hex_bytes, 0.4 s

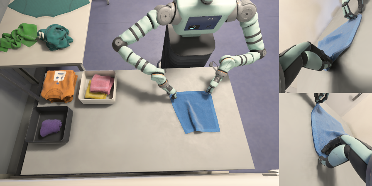R 171 1024 462, 3 100 -2, 81 -4 -59, 13, tips 14 31 102, 18 54 104, 4 58 104. L 415 1003 478, -15 95 -26, 48 30 82, 0, tips 12 -35 104, 19 -39 104, 2 -46 106. Base. Camera 1797, -3 91 42, 100 3 0

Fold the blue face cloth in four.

8008117FE800800800FFF7FD8387F78017C47F78017C8800800800800800800800FFF800800800800800800800800800800800800
